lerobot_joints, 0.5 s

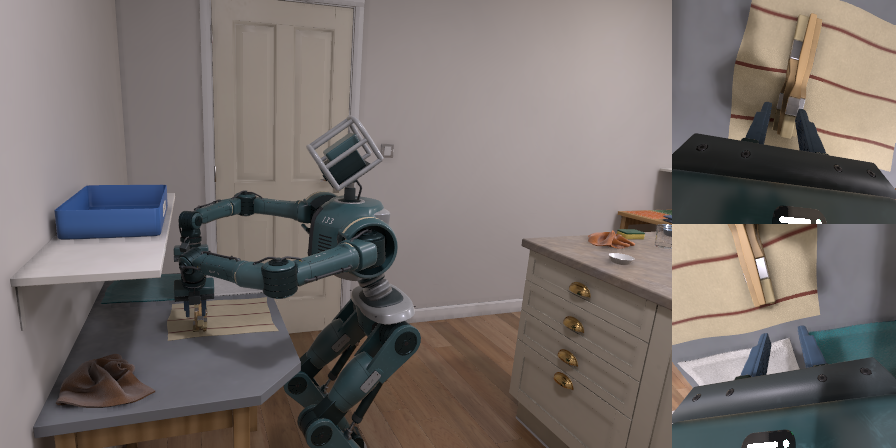R joints 94 34 -94 83 96 -84 -38, 531 -153 843, 1 8 -100, 100 -4 1, 39. L joints 86 26 -90 79 102 -70 -43, 529 37 813, -2 -39 -92, -100 5 0, 35. Torso joints 266. Base. Camera 565 1397 1426, -32 -92 -24, -95 32 4
{"right_j1.pos": 93.8, "right_j2.pos": 33.8, "right_j3.pos": -94.0, "right_j4.pos": 83.3, "right_j5.pos": 96.0, "right_j6.pos": -84.3, "right_j7.pos": -38.5, "right_grip.pos": 35, "left_j1.pos": 85.6, "left_j2.pos": 25.9, "left_j3.pos": -89.9, "left_j4.pos": 78.7, "left_j5.pos": 102.2, "left_j6.pos": -70.0, "left_j7.pos": -42.8, "left_grip.pos": 32, "t1.pos": 265.8, "forward.pos": 0.0, "left.pos": 0.0, "turn_left.pos": 0.0}

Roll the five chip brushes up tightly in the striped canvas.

{"right_j1.pos": 90.1, "right_j2.pos": 19.7, "right_j3.pos": -94.9, "right_j4.pos": 67.2, "right_j5.pos": 93.3, "right_j6.pos": -83.2, "right_j7.pos": -40.3, "right_grip.pos": 33, "left_j1.pos": 89.4, "left_j2.pos": 12.4, "left_j3.pos": -95.1, "left_j4.pos": 59.6, "left_j5.pos": 97.8, "left_j6.pos": -79.8, "left_j7.pos": -46.1, "left_grip.pos": 32, "t1.pos": 266.6, "forward.pos": 0.0, "left.pos": 0.1, "turn_left.pos": 0.0}
